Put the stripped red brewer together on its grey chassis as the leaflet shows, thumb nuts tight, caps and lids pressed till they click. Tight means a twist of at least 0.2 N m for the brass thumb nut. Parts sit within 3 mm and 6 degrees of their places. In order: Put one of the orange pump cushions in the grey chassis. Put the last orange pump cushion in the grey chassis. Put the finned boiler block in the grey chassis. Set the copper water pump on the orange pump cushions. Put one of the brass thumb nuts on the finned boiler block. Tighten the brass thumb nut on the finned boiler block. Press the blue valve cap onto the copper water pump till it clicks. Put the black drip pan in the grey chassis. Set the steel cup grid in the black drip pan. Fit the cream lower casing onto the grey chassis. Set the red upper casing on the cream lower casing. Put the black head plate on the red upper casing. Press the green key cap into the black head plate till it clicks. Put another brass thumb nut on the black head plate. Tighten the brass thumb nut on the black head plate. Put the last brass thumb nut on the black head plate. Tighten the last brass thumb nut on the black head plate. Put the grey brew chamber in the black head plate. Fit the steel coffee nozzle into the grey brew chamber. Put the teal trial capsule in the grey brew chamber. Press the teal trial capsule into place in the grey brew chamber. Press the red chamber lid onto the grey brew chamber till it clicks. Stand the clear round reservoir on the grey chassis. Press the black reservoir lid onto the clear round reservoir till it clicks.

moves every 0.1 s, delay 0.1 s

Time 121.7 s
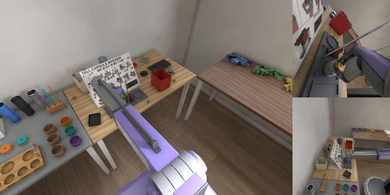C549 R455709427519596477598485516020t512530621i524565623m507566623r492528566l483531557e433659410

hold
hold
Rt507510497r500500498
R501500500500498500500t503504499i499498500m500498499r500500499
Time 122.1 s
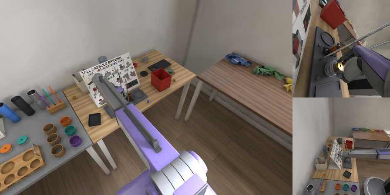C549 R455709427517595475598485509021t513529621i524565623m507566623r492528565l483531556e433659413

R500500500500487500500t499500500i500501500m500501500r500500501l500500501
R500500499500474500500t500499500r500500501
R500500498500462500500t500499500i500501500m500501500
R500499496500454500500t500499500i500501500
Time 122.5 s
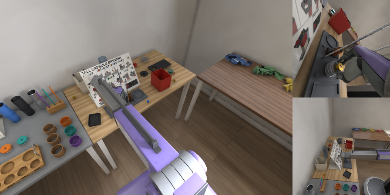C549 R455709427523595480593485534024t512528622i524566623m506567623r492528566l483531557e433659407

R500499495501451500500t500499500i500502500m500502500r500500499
R501499495501450500500t500499500i500501500
R501499496501450500500
R502499496501451501500t501499500i500501500r500500503l500499504
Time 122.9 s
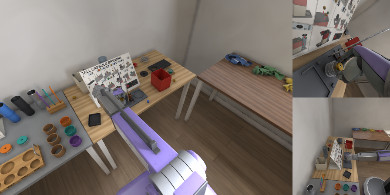C549 R455709426531595501541485590027t512526622i524567623m506569623r492528565l483531557e446658379

R502499496501450501500t502499500r500500505l500499506
R503499496501450501500i500501500r499502508l499501507
R503499497500456501500i500501500l500501505
R503499498500462501500t501500500r499501503
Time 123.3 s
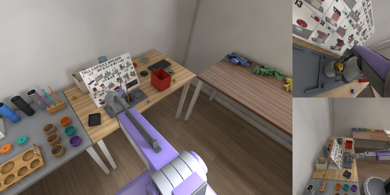C549 R455709426523595520473486595028t514526622i524569623m506569623r492530573l482531564e467657369

R503498499501468502500r500501503l500501502
R503498500501482502500r500501503l500501502
Rr500501503l500501502
Rl500501505
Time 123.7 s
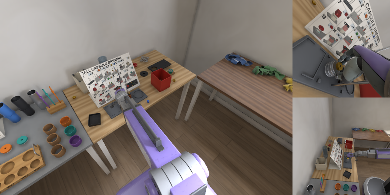C549 R455709426515595527447485583028t515526622i524569623m506569623r491531576l482532566e476657370

hold
Rt500502500i500499500m500497500
Rt500505500i500496500m500495500
Rm500495500
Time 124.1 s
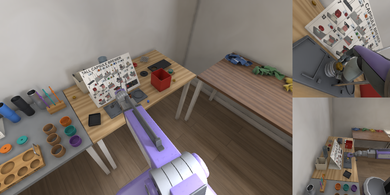C549 R455709426515595527447485584026t515527622i524568623m506568623r491531578l482532570e477657370

Rt500499500i500496500m500498500
R501499500500504500500t500502500i499499500m500498499
R500500500500516500500t501507498i499498499m500496498r500500498l500500499
R499500500500528500500t501510497i499496499m500494498r500499496l501499496
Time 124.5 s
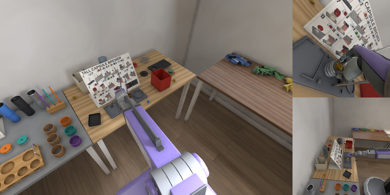C549 R456709426516595525452485586023t515528622i524567623m507566623r491531578l482532570e476657370

R498500501500539500500i499495499l502499496
R498499502500547500500i499494499m499493498r500499496l502500496
R498499503501550499500t503510497r500499496l501500496
R499499503501550499500t503511497r500499496l501499496
